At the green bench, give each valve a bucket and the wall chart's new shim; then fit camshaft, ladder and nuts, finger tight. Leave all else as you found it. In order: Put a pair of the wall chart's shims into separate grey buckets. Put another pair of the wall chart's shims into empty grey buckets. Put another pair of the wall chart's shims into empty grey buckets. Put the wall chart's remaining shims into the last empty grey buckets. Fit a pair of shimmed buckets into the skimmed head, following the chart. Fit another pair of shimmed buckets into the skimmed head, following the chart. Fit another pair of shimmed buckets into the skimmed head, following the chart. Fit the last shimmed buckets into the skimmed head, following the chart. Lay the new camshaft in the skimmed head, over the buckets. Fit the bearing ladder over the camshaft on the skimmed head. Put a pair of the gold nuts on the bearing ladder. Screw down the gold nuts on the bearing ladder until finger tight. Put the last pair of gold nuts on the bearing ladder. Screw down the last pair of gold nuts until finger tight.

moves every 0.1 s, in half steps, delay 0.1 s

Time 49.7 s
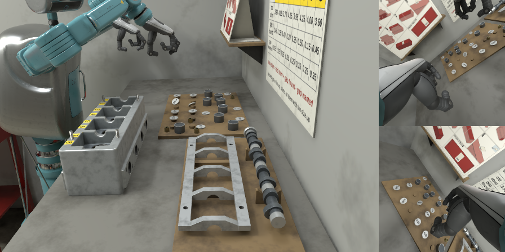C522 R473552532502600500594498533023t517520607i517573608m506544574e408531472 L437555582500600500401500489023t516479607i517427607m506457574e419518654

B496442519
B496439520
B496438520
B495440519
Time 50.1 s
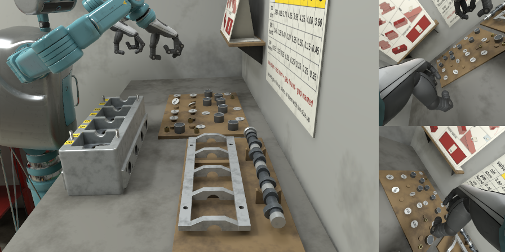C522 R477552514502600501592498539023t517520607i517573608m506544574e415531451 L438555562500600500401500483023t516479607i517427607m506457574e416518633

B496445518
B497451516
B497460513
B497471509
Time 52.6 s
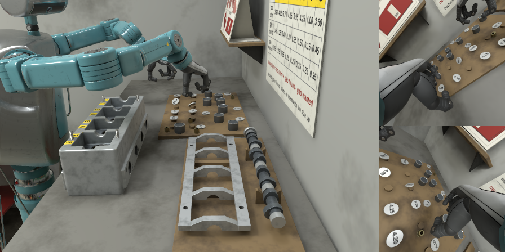C522 R501587521502600502581497559023t517520607i517573608m506544574e443543443 L468586573502600500400502494023t516479607i517427607m506457574e406538637

R529556543499494498500e518522548 L547552560500508497500e486528523
R522542531500494500500e513514536 L534540545499506498500
R514526519502496499500 L523526530499504498500
R507512508 L512512514
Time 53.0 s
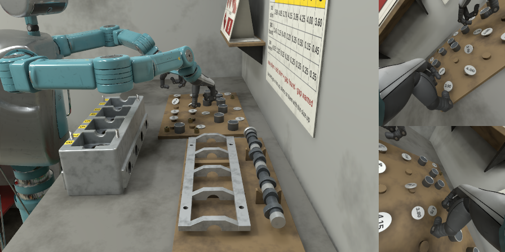C522 R508599530502600502578497563023t517520607i517573608m506544574e447548453 L477597586503600500400503500023t516479607i517427607m506457574e403545642

R503504503
hold
hold
hold
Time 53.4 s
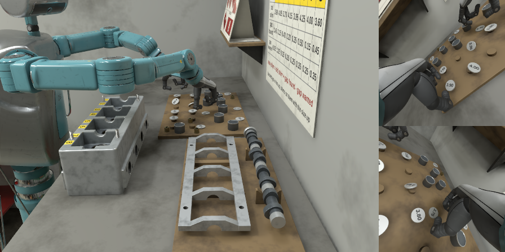C522 R509601531503600502577496563023t517520607i517573608m506544574e447549455 L479599588504600500400504501023t516479607i517427607m506457574e403546642

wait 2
R500512503 L502510496
R500524506 L506522492
R500530506 L506528492
R500526506 L505526493
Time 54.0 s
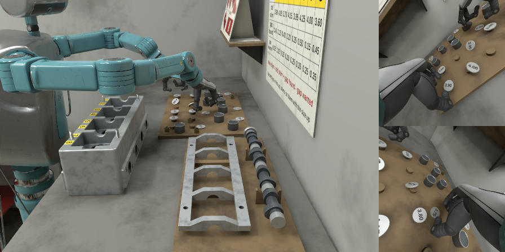C522 R508603532503600502577496563023t517520607i517573608m506544574e448550455 L480601587504600500400504501023t516479607i517427607m506457574e404547642

R498522504 L503520495
R501516502 L503516497
R502510499
L500504500
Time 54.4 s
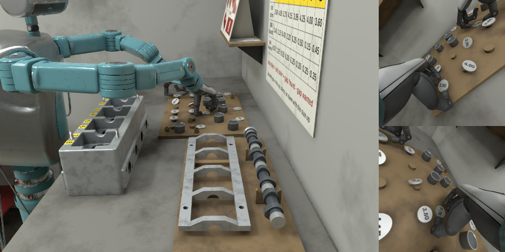C522 R508608533503600502577496563023t517520607i517573608m506544574e448553456 L480606586504600500400504501023t516479607i517427607m506457574e405550640

hold
R500504500
Rt499500500
hold
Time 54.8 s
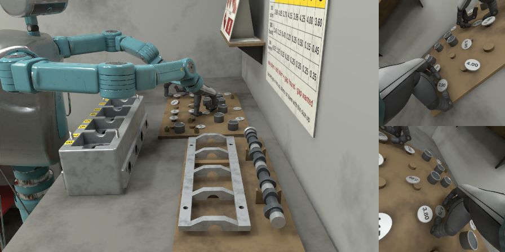C522 R508608533503600502577496563023t517520606i517573608m506544574e448553456 L480606586504600500400504501023t516479607i517427607m506457574e405550640

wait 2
R502500499t501505500i501495500 Lt501495500i501504501
R502498499i500495500
Ri500495500 Li500505500
Rt500502500i500495500 L500498500t500498500i500505500
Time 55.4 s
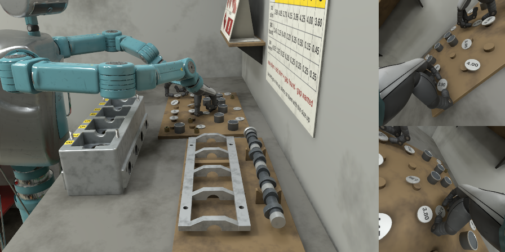C522 R509608533503600502577496563017t517524606i517569608m506544574e448553456 L480606586504600500400504501018t517475607i517430608m506457574e405550640

Rt500502500i501495500 Li500505500
Rt500502500i501495500 Lt499501499i500501499
Rt500499499i500499499 Lt500498498i501503498m500500497
Rt500502499i500496498m500500498 Lt500495498i501505497
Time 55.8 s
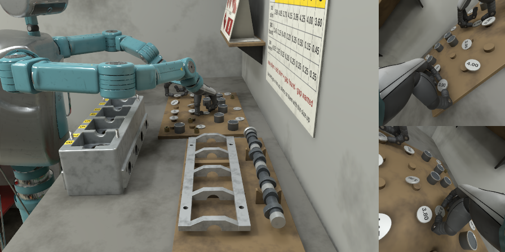C522 R509607533503600502577496563015t517525607i518566609m506544574e448553456 L480606586504600500400504501017t517476606i517433608m506457574e405550640

Rt501506498i501494497m500500497 Lm500500497
Rm500500497 Lt501493498i501507498m500500497
R500498500t500508497i501491496m500500497 L500498500m500500497
R500486500m500500497 L501484502m500500497
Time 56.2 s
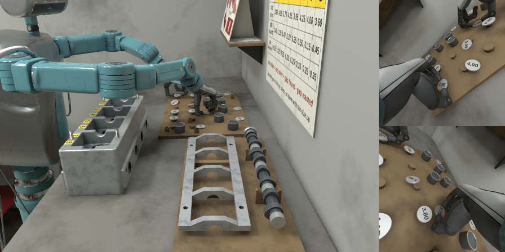C522 R509607533503600502577496563014t517525607i517566608m506544571e448553456 L480606586504600500400504501014t517474606i517433607m506456570e405550640

R503468500500502500500m500500497 L507468502i501508497m500500497
R514450498500508500500t500507497m500500497 L531456505
R526444496500516500500 L559454510t500495499m500500497e520474472
R540462494500526500500m500500497 L584470515
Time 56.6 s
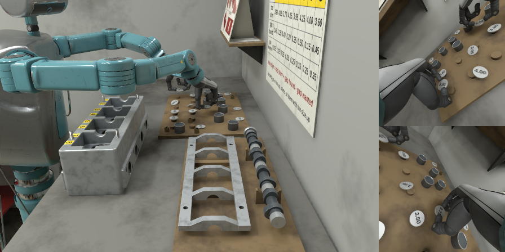C522 R510600532503600502580496560014t517526607i517566608m506544567e448550457 L485599587504600500400504501013t518473605i517433608m506456567e406547640

R549484492500532500500 L597490517m500500497
R550498491498532501500m500500497e506490540 L597502517
R544500493500528500500 L588502516500500500500
R533498495500520500500 L566500512m500499499
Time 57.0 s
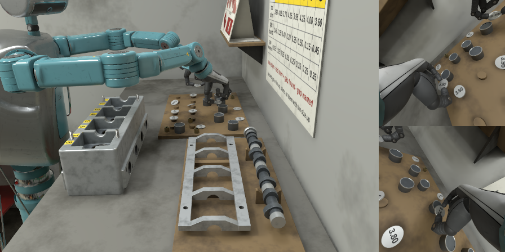C522 R520596531502600501591497541014t517525607i517566608m506544564e449547463 L505596590503600499400503501013t518473606i517433608m506456563e413547628

R521500497499514498500m500501499 L543502507502500499500
R510500499 L524502503
hold
hold
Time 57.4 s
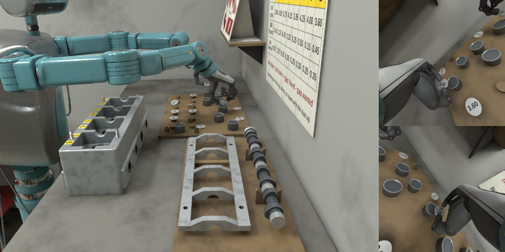C522 R524596530503600501594497533015t517525607i517566608m506545563e450547468 L513596592503600500400503501014t518473606i517433608m506455563e418548616

hold
hold
hold
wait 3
R501506510 L501506492498500494500
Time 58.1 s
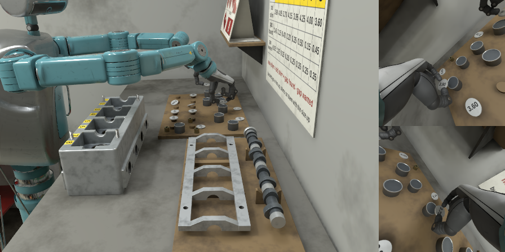C522 R524596530503600501594497533015t517525607i517566608m506545563e450547468 L513596592503600500400503501014t518473606i517433608m506455563e418549616

R501514520 L501512483496500490500
R501518523 L501518480495500488500
R502516517 L501518480494500490500
R501516510 L501516486496500493500
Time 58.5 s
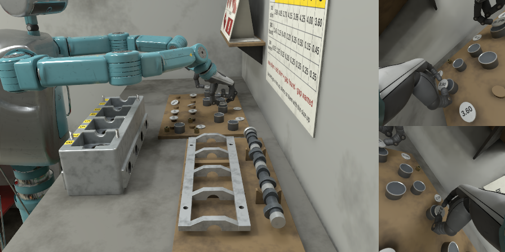C522 R525599534503600501594497533015t517525607i517566608m506545563e450548471 L513599588510599497401510501014t518473606i517433608m506455563e417550619

R500514506t500506498i501494498 L500514494t499497500i501507497
Rt500502499i500498499 Lt500499500i501502499
R500500500t500499500i500501500 Lt500501500i500499500
R500496500t500498500 L500498500i500499500
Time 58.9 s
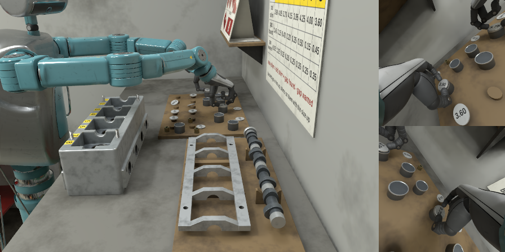C522 R524601535503600501594497533015t517526607i517566608m506545563e450549473 L513601587512599496401512500014t518473606i517433608m506455563e417552620

R500494500t500497500i500502500 L500496500t500503500i500498500
Rt499495500i499506500m500499503 L500494500i500497500
Rt499498500m500499507 Lt499504500i499496499m500501503
Rt500499499m500498507 Lm500501507
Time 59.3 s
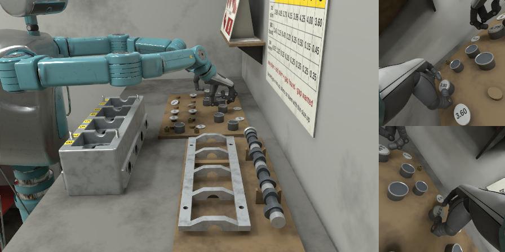C522 R524600535503600501594497533021t517521607i517570608m506544565e450549473 L513600587512599496401512500018t518476606i517430609m506455563e417552620

Rm500500506 Lm500501508
Rm500500505 Lm500500506
Lm500500505
hold
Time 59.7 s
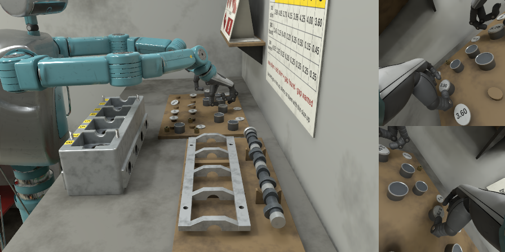C522 R524600535503600501594497533021t517521606i516572608m506543573e450549473 L513600587512599496401512500021t517478606i517428608m506457571e417552620

hold
R505500490t500499500i500501499 L491500489501502502500t501495500i501505500
R513500478 L481500474501506502500e498490507
R520500465 L468500454501508504500i500505500e498486507
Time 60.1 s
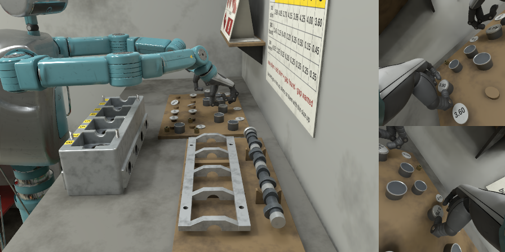C522 R525600533503600501594497533022t517521606i517573608m506543574e450549472 L512600585512599496401512502018t517476606i517430608m506457574e417552620

R526500454 L458500439502510506500i500503500
R532500443 L448500428504512507500
R534500436 L446498425504514507500i500501500
R531500441e498500489 L448498428502514506500i500503499
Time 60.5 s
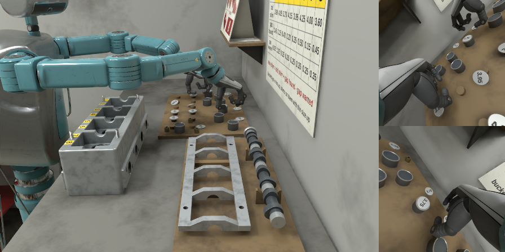C522 R531600523503600501594497533023t517521606i517573607m506543574e450550469 L502600572507600498401508510013t518473606i517434608m506457574e417549621

R528502450e498498494 L455500436502512506500i500501500
R520500465 L465500454502508506500t499499500i500502500
R512502477 L478500469501506504500t500499500i500499500
R506500489 L490500485i500499500
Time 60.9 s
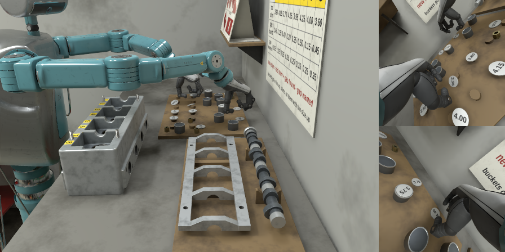C522 R536600513503600501594497533023t517521606i517573607m506543574e450550468 L494600560504600499402504517012t517472606i518435608m506457574e417548618

hold
hold
hold
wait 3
L500502500500494500500
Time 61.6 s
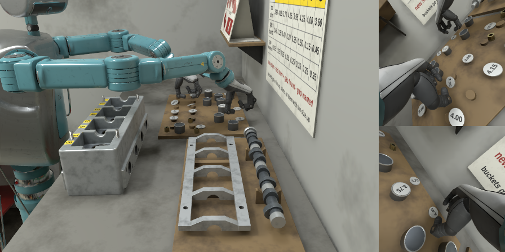C522 R537600512503600501594497533023t517521606i517573607m506543574e450551468 L493600559503600499402503518012t518472606i518434608m506457574e418548618

L500500500500488500500
L499500498500478500500
L499500498500470500500
L497500497502466499500e507490475
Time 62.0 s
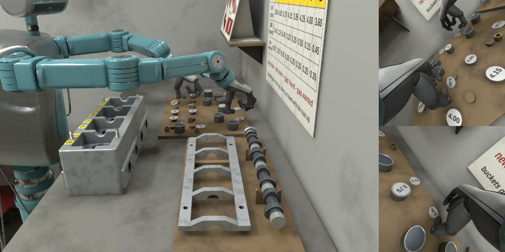C522 R537600512503600501594497533023t517521606i517573607m506543574e450551468 L493600559503600499400503506012t518472606i518434608m506457574e418547617

L499500498502466499500
L499500498500464500500
L499502498500464500500
L499500498500464500500
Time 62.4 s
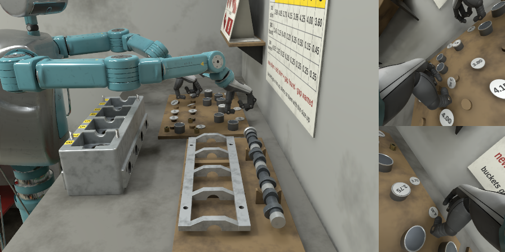C522 R537600512503600501594497533023t517521606i517573607m506543574e450551468 L492600559503600500402503480012t518472606i518434608m506457574e420546611

L499500498500464500500
L499500498500464500500e507494462
L497500497500464500500
L499500498500466500500e505508464
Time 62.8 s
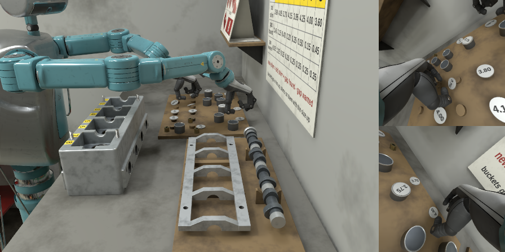C522 R537600512503600501594497533023t517521606i517573607m506543574e450551468 L492600558503600501411504455012t518472606i518434608m506457574e421546604

L499500498500470500500e505520466
L500500500501478502500
L500500500500486500500
L499500498500492500500
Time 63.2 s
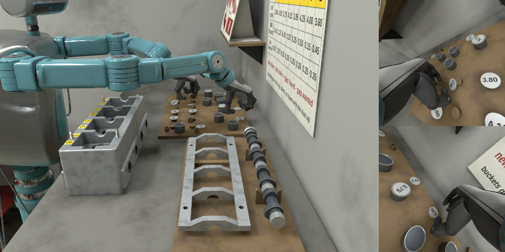C522 R537600512503600501594497533023t517521606i517573607m506543574e450551468 L492600558503600502422503438012t518472606i518434608m506457574e422548597

hold
hold
hold
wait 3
L508504491t500496500i500505500
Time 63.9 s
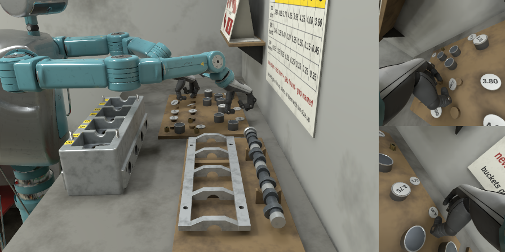C522 R537600512503600501594497533023t517521606i517573607m506543574e450551468 L492600558503600502423503436012t518472606i518434608m506457574e422548596

L516506481
L520508475t500496500i501505500
L520508475i501505500
L519510476t500498500i501505500
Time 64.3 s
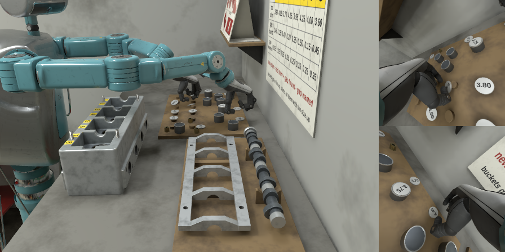C522 R537600512503600501594497533023t517521606i517573607m506543574e450551468 L495601555502600502423503436006t518468606i518439608m506457574e422550590

L514510480t500498500i500505500
L508512488t500497500i500505500
L503512497t500497500i500505500
L498508504t500497500i501505500
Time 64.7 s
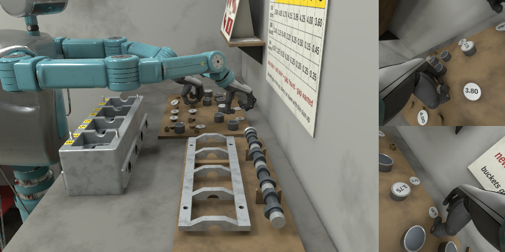C522 R537600512503600501594497533023t517521606i517573607m506543574e450551468 L497604551502600502423503436000t518465606i519445608m506457574e422551582

L495502507t500497500
L495500510t500497500
L495500510t500496500
L495502510t500496500e502508517
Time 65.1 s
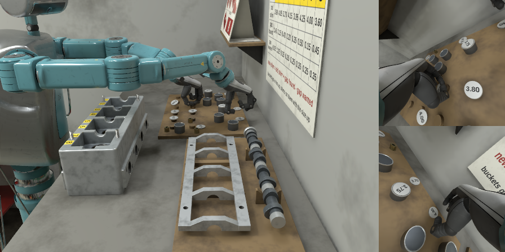C522 R537600512503600501594497533023t517521606i517573607m506543574e450551468 L497605552503600502423503436000t518462606i520449608m506457574e422552585

L494502511t500495500e500512518
L495502510t500499499i500502498
L494498511t500499498m500500498
L491490511t500505501i499497499m500500499
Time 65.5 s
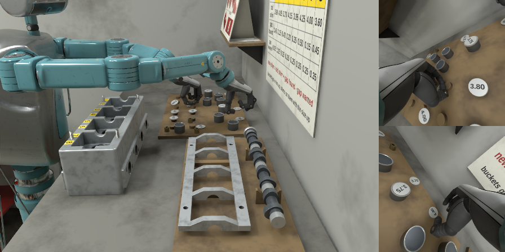C522 R537600512503600501594497533023t517521606i517573607m506543574e450550468 L496605554503600502423503436000t517460607i519448609m506457574e422553588

L489480512t499512501i498486500m500499500
L485478516t499515499i497480500m500500502
L482482516t499515499i498482500
L488490510
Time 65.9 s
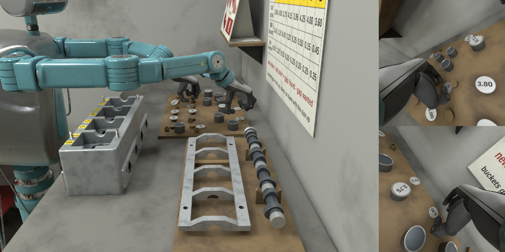C522 R537600512503600501594497533023t517521606i517573607m506543574e450551468 L493602557503600502423504436009t517470607i518436608m506456573e422552594

hold
Li500499500
hold
hold
hold
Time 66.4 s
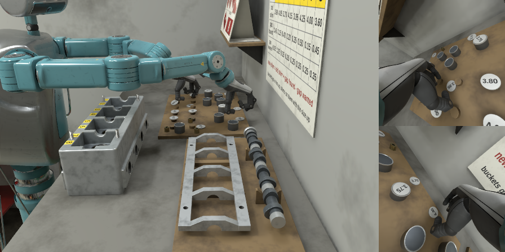C522 R537600512503600501594497533023t517521606i517573607m506543574e450551468 L492600558503600502423503436023t516479606i517426608m506457574e422551596

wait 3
R501512504 L506514498
R504526507 L511526498
R504530507 L511530498
R502526506 L509524498
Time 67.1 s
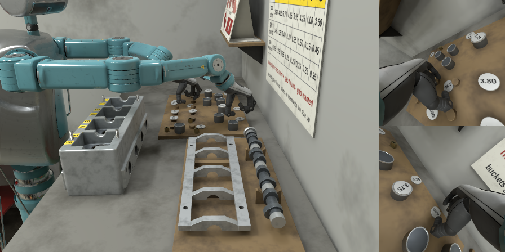C522 R537604513503600501594497533023t517521606i517573607m506543574e450552469 L493604558502600502423503436023t516479606i517426608m506457574e422553595

R501520504 L504520499
R501518502 L500518500
R500512500 L500510500
L500504500
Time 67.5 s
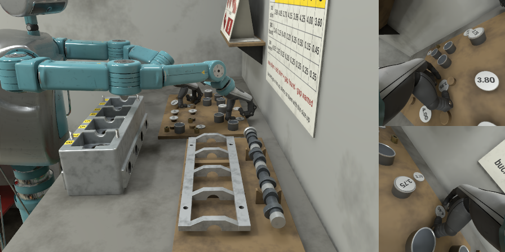C522 R538608514503600501594497533023t517521606i517573607m506543574e450555471 L494608558503600502423503436023t516479606i517426608m506457574e422555593

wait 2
R500498500t500504501i500495501 L500500500t501495500i501505500
R500496500 L500498500
Rt500504500i500495500 Li500505500
Rt500503500i501494500 Li500505500
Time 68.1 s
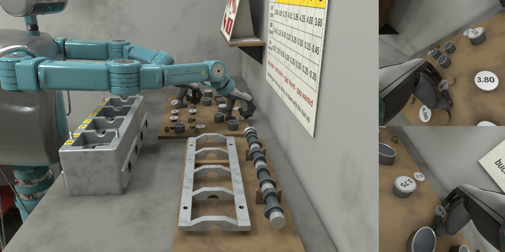C522 R537608514503600501594497533018t517523607i517570608m506543574e450555471 L494608557502600502423503436018t517476606i517430608m506457574e422555593

Ri501494500 Lt500499500i500505500
Rt501502500i501495500 Lt500499500i501505500
Rt500499499i500498498 Lt499501499i500501499m500500499
Rt500502498i500497497m500500498 Lt500498499i501502498m500500498
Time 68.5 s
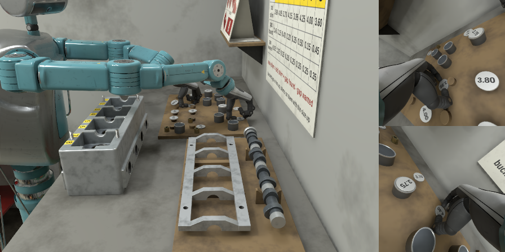C522 R537607514503600501594497533014t517525607i518566609m506543574e450554471 L494608558503600502423503436015t517475607i517434608m506457574e422555593

Rt500505498i501495497m500500497 Lt500497499i500503498m500500497
Rm500500497 Lt501495499i501505499m500500497
R500498500t500505498i501493498m500500497 L500498500i501506498m500500497
R500490500m500500497 L501486504500502500500t500495498i501507497m500500497
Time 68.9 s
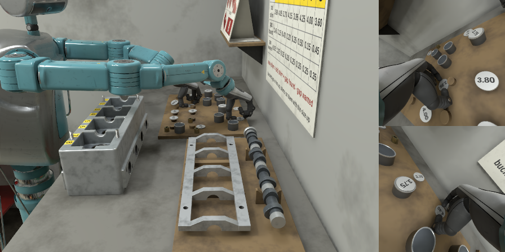C522 R537607514503600501594497533014t518526607i518566608m506543571e450554471 L494608558503600502423503436014t517474606i517434608m506457572e422555593

R500476497m500500497 L504476507500506500500i501507497m500500497
R498462491 L512474511500514500500m500500497
R493454480m500500497 L522480510500522500500
R486458459 L529484509500530500500m500500497
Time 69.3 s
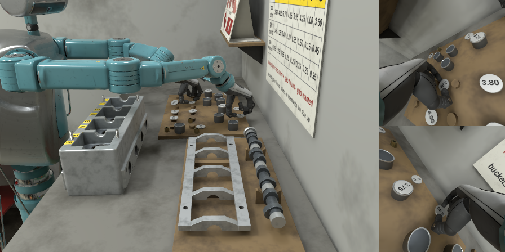C522 R537603513503600501594497533014t518526607i517566609m506543568e450552469 L495604559503600502420503440014t517474607i517434608m506457568e422553596

R477470440m500500497 L535482510500534500500
R474486430 L536480511500534500500m500500497e500486516
R474496427501500502500e479492423 L536480511500534500500e500486513
R476500436m500501499 L533484511500532500500e499492508
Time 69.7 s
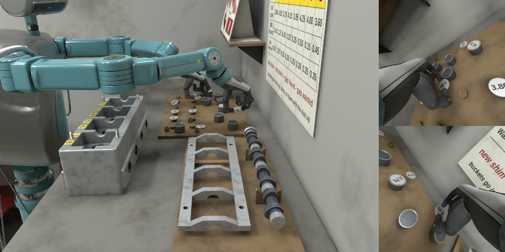C522 R533596502504600501594496533014t518526607i517566609m506543564e447549454 L502600561503600501408503461014t517474607i517434608m506457565e422551599

R481498448 L529484509499528498500m500499499
R486502462 L521488506499522498500
R492502475 L514494504500514500500
R495500488 L507498502500506500500
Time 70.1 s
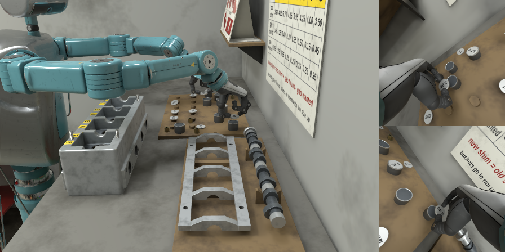C522 R529596490503600501594497533014t518526607i517566609m506544563e443548443 L508596563503600500402503481015t517474607i517434608m506456563e422550600

hold
hold
hold
hold
hold
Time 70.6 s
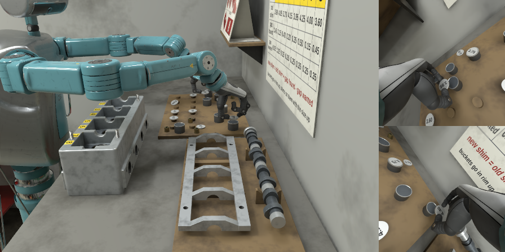C522 R528596489503600501594497533014t518526607i517566609m506544563e442549442 L509596563503600500401503483015t517474607i517434608m506456563e422550600

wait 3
R501508510 L503508492
R501516520 L507516483
R501518520t498504498i501492496m500501499 L507520481
R503516516 L507518483
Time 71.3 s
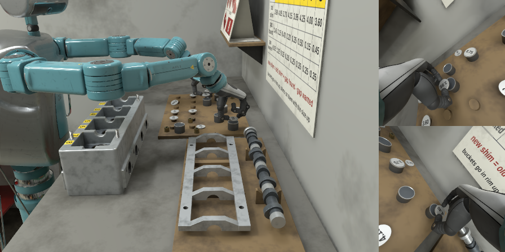C522 R529598491503600501594497533014t518526607i517566609m506544563e443549443 L510598561503600500401503483015t517474607i517434608m506456563e422551597

R501514510 L505514490
R500514506t499503498i501494497 L503512497t500496498i501505498
Rt500501499i500498499 Lt500499499i500502499
Rt500499500i500501500 Lt500501500i500499500
